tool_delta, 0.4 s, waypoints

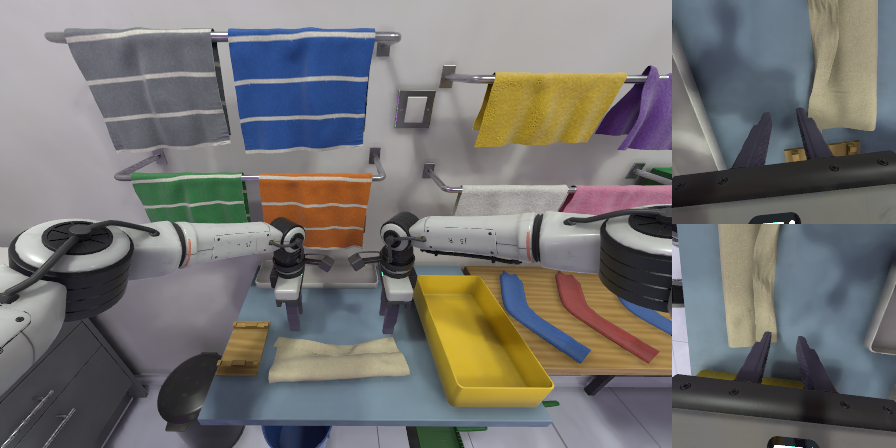R 122 519 394, 0 100 1, 0 -1 100, 40. L -101 547 421, 0 100 0, -1 0 -100, 40. Base. Head 0 32. Camera 578, 0 53 85, 100 0 0

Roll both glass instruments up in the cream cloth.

R498495496500500500500 L500505475500500500500 B500500500
